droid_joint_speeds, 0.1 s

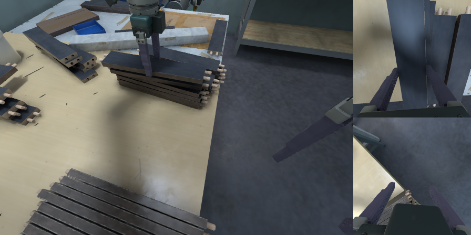R joints 66 8 -88 90 67 -88 82, 295 7 204, 0 0 -100, 0 -100 0, 80. L joints 17 69 -43 80 74 -64 -40, 263 423 121, -1 -1 -100, 70 71 -1, 61. Torso joints 725. Camera 135 62 399, 28 49 -83, 87 -50 0

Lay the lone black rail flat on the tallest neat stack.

[0.00, 0.00, 0.00, 0.00, 0.00, 0.00, 0.00, 0.00, 0.12, -0.21, -0.01, -0.37, -0.05, 0.00, -0.22, 0.36, 0.000]
